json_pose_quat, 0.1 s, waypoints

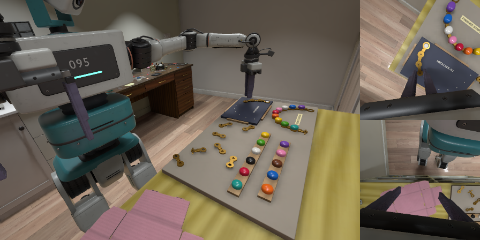R 305 -139 1053, 0 0 -100, 0 100 0, 128. L 286 693 890, 0 0 -100, 75 -66 0, 20. Base. Camera 666 -126 1221, -67 58 -47, 69 71 -10
{"right": {"position": [0.305, -0.139, 1.053], "rotation": [0.000, 0.001, 1.000, 0.000], "gripper": 0.128}, "left": {"position": [0.286, 0.693, 0.890], "rotation": [0.000, -0.911, -0.413, -0.001], "gripper": 0.020}, "base": [0.000, 0.000, 0.000]}

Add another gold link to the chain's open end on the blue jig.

{"right": {"position": [0.305, -0.138, 1.053]}, "left": {"position": [0.322, 0.630, 0.900], "rotation": [0.000, -0.885, -0.465, -0.002]}}
